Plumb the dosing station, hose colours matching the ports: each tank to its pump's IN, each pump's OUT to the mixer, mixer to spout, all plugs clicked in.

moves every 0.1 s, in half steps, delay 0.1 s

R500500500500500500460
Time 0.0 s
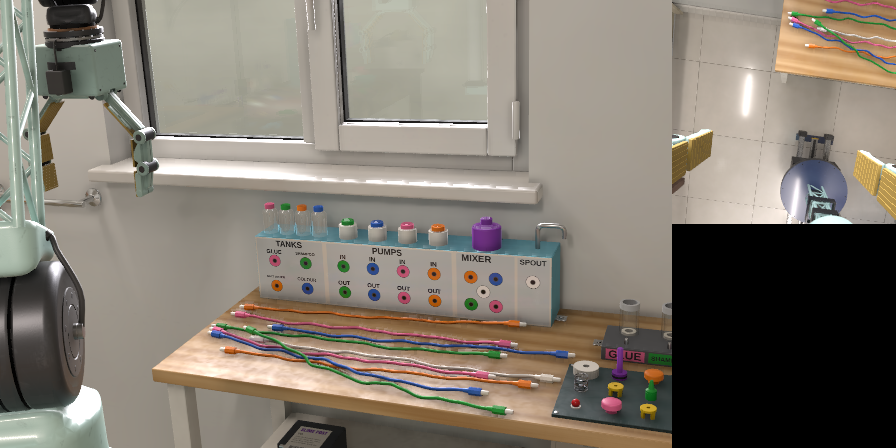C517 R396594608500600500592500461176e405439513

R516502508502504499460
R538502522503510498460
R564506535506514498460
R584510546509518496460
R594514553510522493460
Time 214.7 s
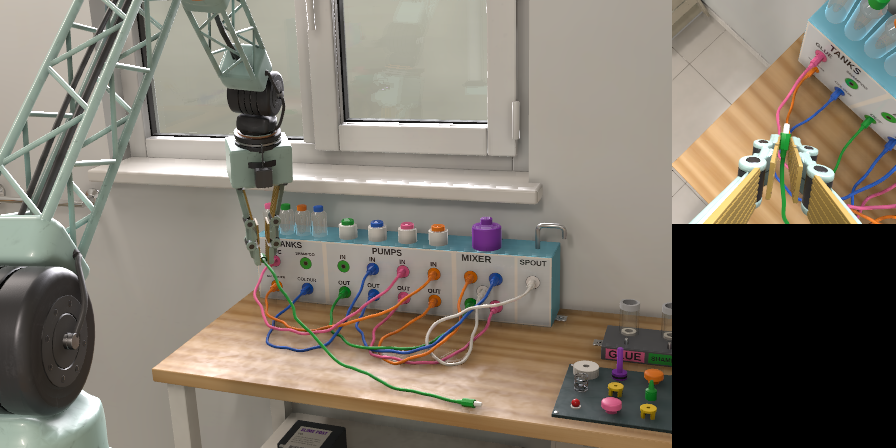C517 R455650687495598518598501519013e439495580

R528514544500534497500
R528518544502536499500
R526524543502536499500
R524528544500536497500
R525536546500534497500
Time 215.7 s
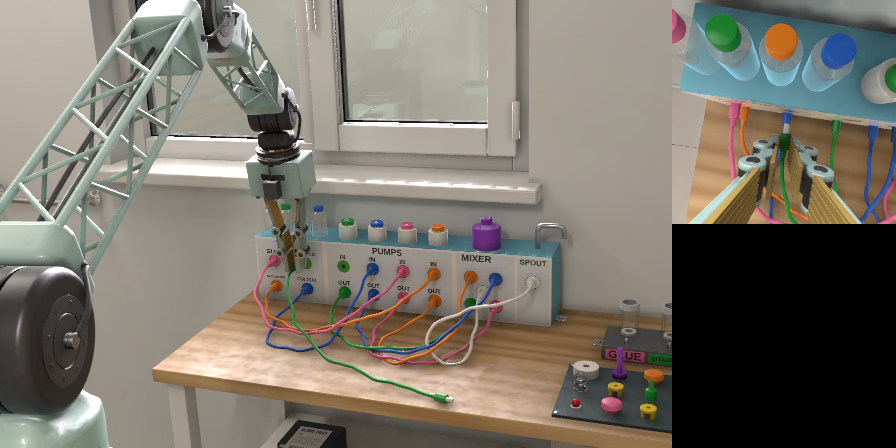C517 R469665711506599513592500461013e442526597

hold
R499500498
hold
R501500504
R504498509503502500500
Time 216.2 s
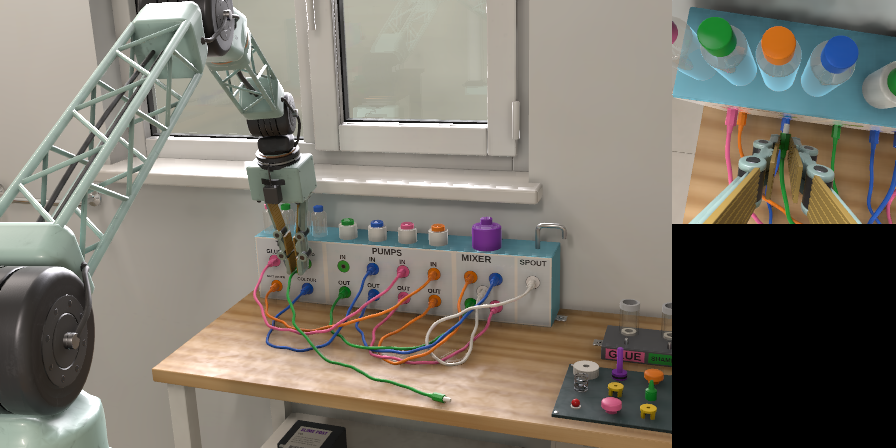C517 R470666712507599516592499460013e442526597

R506500513504502499500
R505500511
R504500509
R503500508
hold
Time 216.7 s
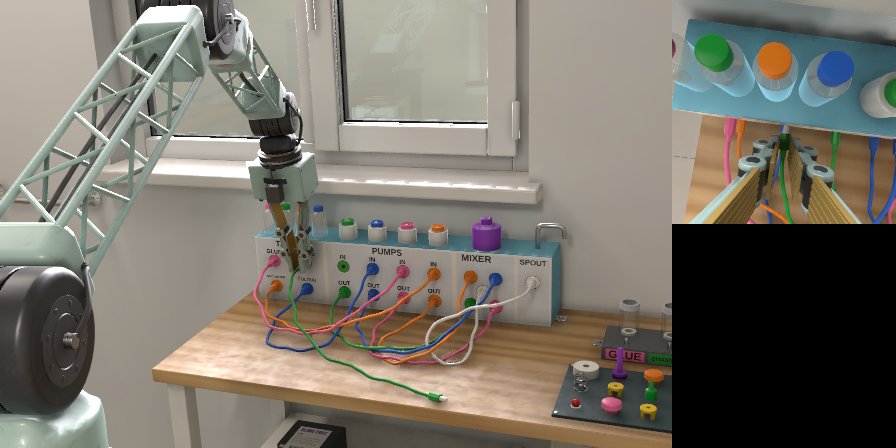C517 R471666715508598517592500460013e442528598

hold
R506498515
R510498525502500499500
R512496531
R512494531506500498500
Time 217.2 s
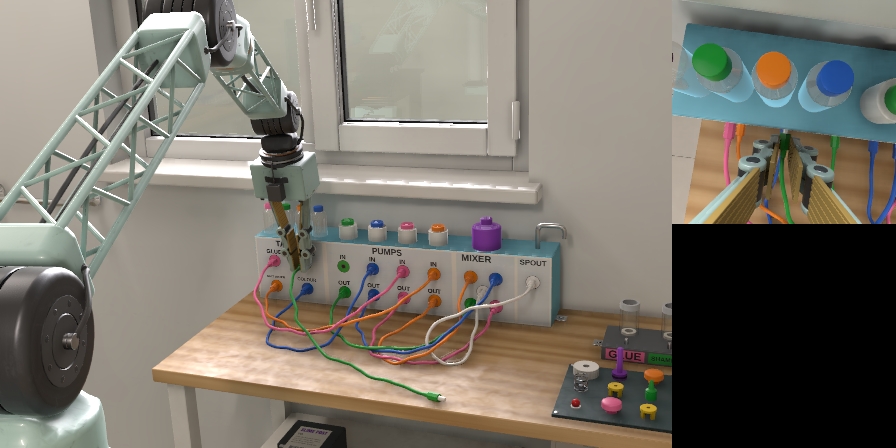C517 R471666716507599515591500460013e443531599

R512494531
hold
R510492525
R507492517
R501494504
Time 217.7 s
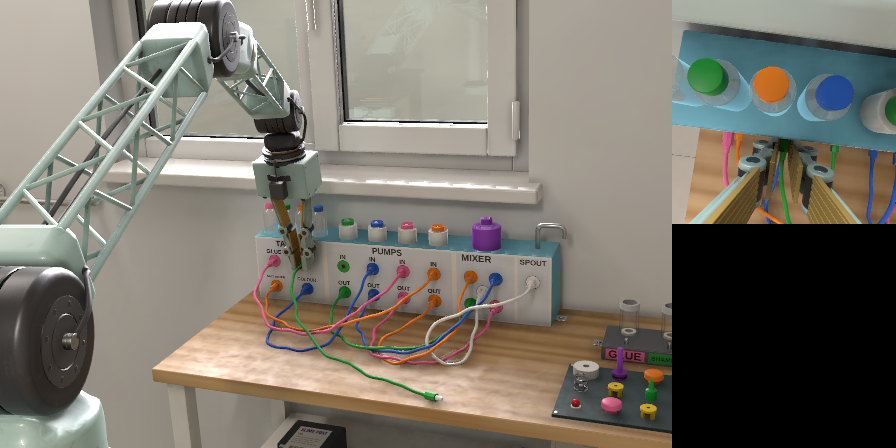C517 R472666718507599515591500459013e443535600

R496498491
R495498489
hold
R497494492494502502500
hold
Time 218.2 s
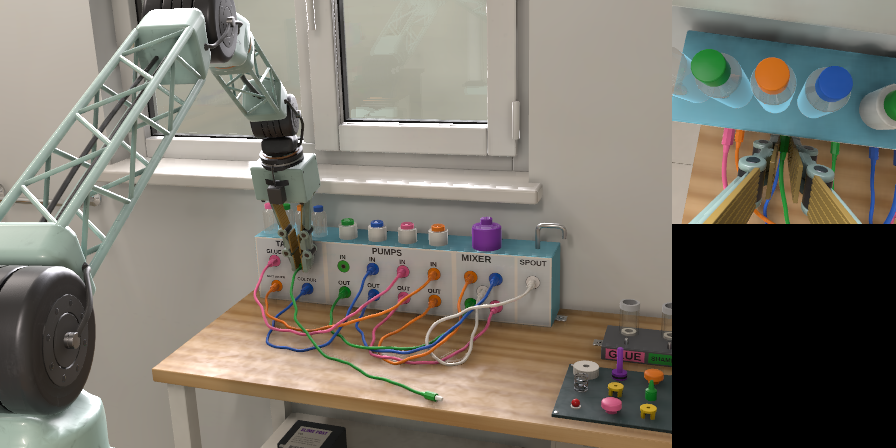C517 R472666718508598519592500460013e443529599

hold
R496496491498500501510
R496494491
R498492494
hold
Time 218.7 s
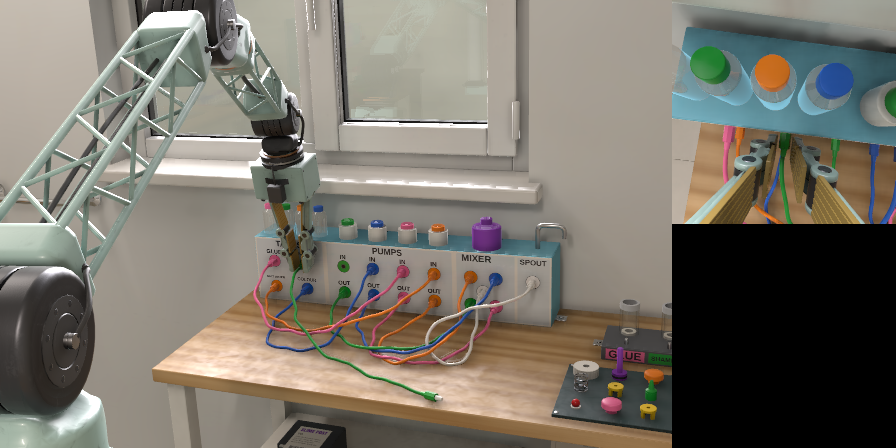C517 R471666717508598518591500459024e443530598

R500500500
R499494498
R498472487500504500500
R496454473500510500500
R502448457500522500500
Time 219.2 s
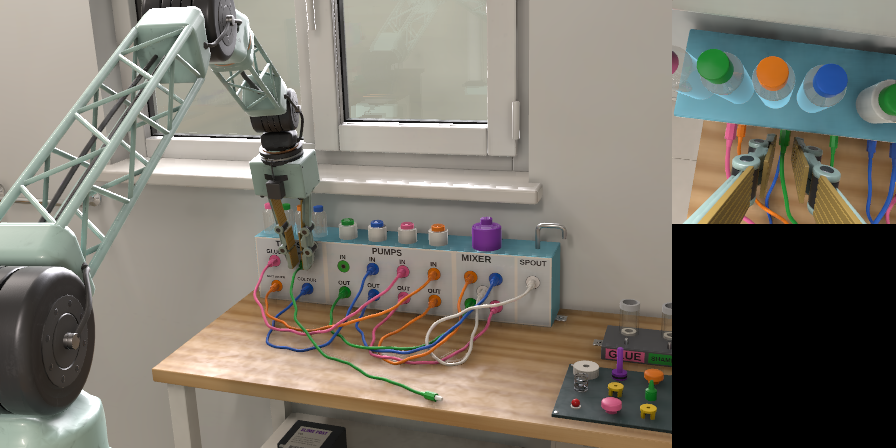C517 R471663715508598517591500458023e442527597

R509458447497532500500
R517472444497536500500
R521484443497538500537
R526494440496538501500
R527496437496538501500
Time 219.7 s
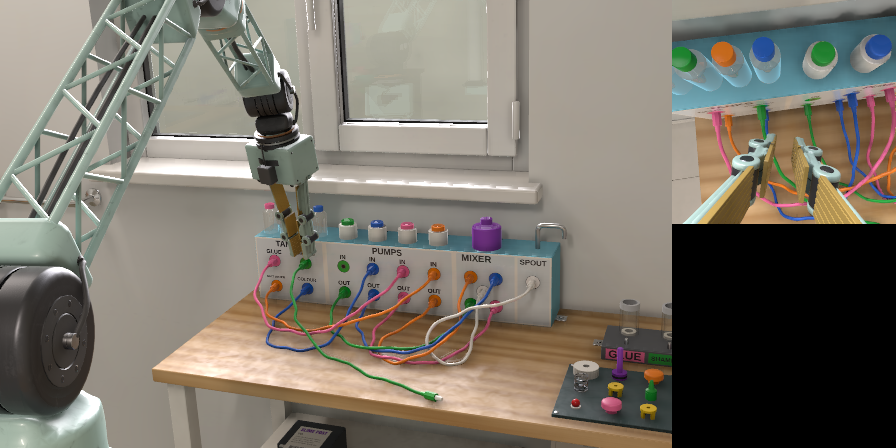C517 R474653702513598515575501434023e441510589

R530498432496538501500
R534496427497538500500
R538498419497538500500
R539498416498538501500
R540500415497538502500
